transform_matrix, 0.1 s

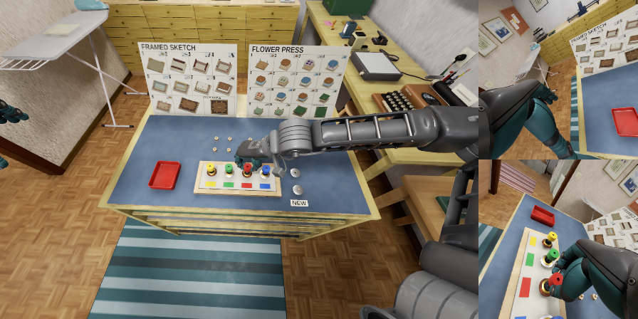R 461 -166 949, 0 0 -100, 78 63 0, 19, tips 14 29 124, 23 62 125, 6 64 125, -11 43 56. L 560 272 1213, 0 0 -100, -100 0 0, 96, tips 15 12 123, 21 -106 124, 4 -106 125, -13 -107 122. Base. Head -24 58. Camera 223 -28 1431, 49 -22 -85, -41 -91 0
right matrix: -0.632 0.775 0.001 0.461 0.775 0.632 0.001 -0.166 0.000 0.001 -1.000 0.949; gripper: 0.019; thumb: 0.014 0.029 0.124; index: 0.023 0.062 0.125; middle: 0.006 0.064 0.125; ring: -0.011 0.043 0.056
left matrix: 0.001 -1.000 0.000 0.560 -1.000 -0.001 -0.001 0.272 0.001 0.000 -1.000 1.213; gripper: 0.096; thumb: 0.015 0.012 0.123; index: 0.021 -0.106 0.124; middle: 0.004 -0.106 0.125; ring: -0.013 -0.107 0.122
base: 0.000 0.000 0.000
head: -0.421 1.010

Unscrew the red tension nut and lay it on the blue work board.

right matrix: -0.631 0.776 0.001 0.461 0.776 0.631 0.000 -0.166 -0.001 0.001 -1.000 0.951; gripper: 0.004; thumb: 0.015 0.041 0.121; index: 0.022 0.057 0.124; middle: 0.006 0.056 0.122
